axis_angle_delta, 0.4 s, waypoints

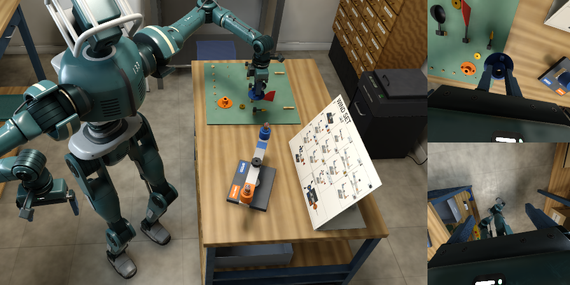R 257 -386 265, 0 -1 -100, -62 -78 1, 110. L 306 513 189, 1 1 -100, 72 -69 0, 28. Base. Camera 931 -548 1182, -42 53 -74, 76 65 4

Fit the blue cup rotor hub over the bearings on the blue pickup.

right position: 0.0 0.0 0.0
left position: 11.1 -7.7 5.9; rotation: -0.04 -0.04 1.00 18.2; gripper: 0.0
base: 0.0 0.0 0.0
